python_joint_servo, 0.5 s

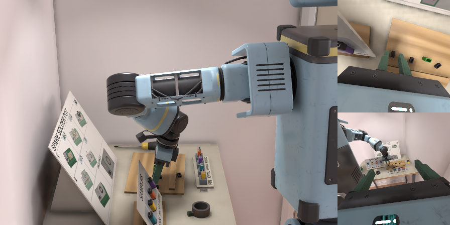R joints 8 14 13 143 -84 85 -38, 278 -126 351, 20 97 -10, 98 -19 7, 110. L joints 70 82 -103 120 51 -68 -50, 274 470 49, 4 26 -97, 98 -19 -1, 26. Torso joints 519. Base. Camera -1276 701 955, 90 -16 -40, -17 -99 1
right.servo_j([0.133, 0.238, 0.224, 2.496, -1.475, 1.484, -0.656])
right.gripper.move(0.110)
left.servo_j([1.228, 1.435, -1.800, 2.088, 0.897, -1.188, -0.877])
left.gripper.move(0.026)
torso.move(0.519)
base.move(0.000, 0.000, 0.000)

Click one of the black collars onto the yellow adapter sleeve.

left.servo_j([1.199, 1.415, -1.812, 2.063, 0.862, -1.152, -0.850])
